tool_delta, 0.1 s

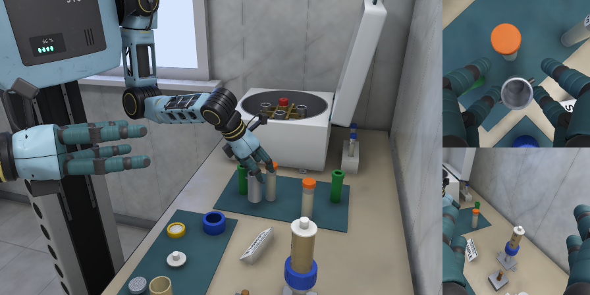R -136 202 426, 91 10 41, 42 -29 -86, 112, tips 19 -66 131, 19 66 131, -19 66 131, -19 -66 131. L 76 474 803, 43 88 21, 46 -1 -89, 49, tips 19 32 131, 19 -33 131, -19 -23 135, -19 25 135. Base. Camera 602, -2 45 89, 100 5 0

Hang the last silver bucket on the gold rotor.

R500500499500500500500 L537498446500500500499t500500500i500501500m500512497r500488498
